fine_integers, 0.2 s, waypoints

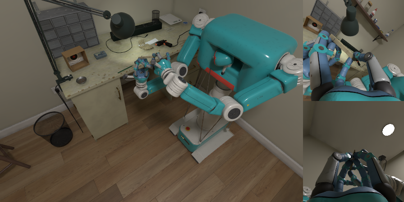R 549 -192 1064, -7 -1 100, -17 98 -1, 4, tips 0 -11 122, 10 0 123, 0 7 120, -13 0 123. L 495 -162 1079, -16 -99 3, -6 4 100, 4, tips 0 8 123, 75 0 122, 0 -10 122, -76 0 122. Camera 881 372 1540, -37 -52 -77, -82 57 1
54861,-19188,106433,-1,-666,1760,416,0,-1054,12222,1036,0,12270,0,702,12047,-1263,0,12312,49502,-16220,107890,15361,-1720,-761,424,0,802,12300,7503,0,12165,0,-962,12229,-7556,0,12204

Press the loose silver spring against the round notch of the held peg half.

54899,-19176,106350,32,-512,285,112,0,-894,12139,803,0,12157,0,634,12003,-954,0,12194,49483,-16248,107888,15357,-1729,-759,0,0,-976,11117,7512,0,12158,0,1274,10793,-7547,0,12211
